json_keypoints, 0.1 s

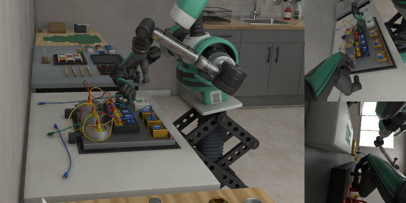R 395 -6 75, 46 68 -57, -73 66 18, 0, tips 14 36 105, 19 58 109, 7 45 63, -10 43 56, -22 42 51. L 401 369 262, -14 17 -98, -32 93 20, 11, tips 17 -28 106, 17 -66 108, 6 -43 74, -10 -41 66, -21 -39 60. Base. Camera 763 1915 680, -24 -93 -29, -97 24 4
{"right": {"points": [339.2, -87.4, 143.0, 402.3, -12.6, 72.8, 387.5, 0.6, 76.5], "thumb": [13.5, 36.0, 105.3], "index": [18.7, 57.7, 109.2], "middle": [6.7, 44.7, 62.7], "ring": [-10.1, 42.7, 55.9], "little": [-22.3, 41.6, 50.8]}, "left": {"points": [417.2, 349.4, 378.9, 395.6, 384.0, 264.9, 405.5, 354.9, 258.5], "thumb": [17.4, -28.4, 106.0], "index": [17.4, -66.2, 107.9], "middle": [5.9, -43.5, 73.8], "ring": [-9.6, -40.6, 66.0], "little": [-21.3, -39.0, 59.7]}, "base": [0.0, 0.0, 0.000]}

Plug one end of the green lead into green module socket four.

{"right": {"points": [340.1, -86.8, 142.8, 404.2, -12.9, 72.4, 387.3, 2.3, 76.6], "thumb": [13.1, 33.6, 104.7], "index": [17.9, 60.1, 109.1], "middle": [6.6, 44.7, 63.1], "ring": [-10.4, 43.3, 56.2], "little": [-22.0, 41.7, 50.8]}, "left": {"points": [417.5, 349.6, 378.6, 395.9, 384.2, 264.7, 405.8, 355.0, 258.3], "index": [17.3, -65.8, 107.8], "middle": [5.8, -43.9, 73.7], "little": [-21.2, -39.0, 60.0]}, "base": [0.1, 0.0, 0.000]}
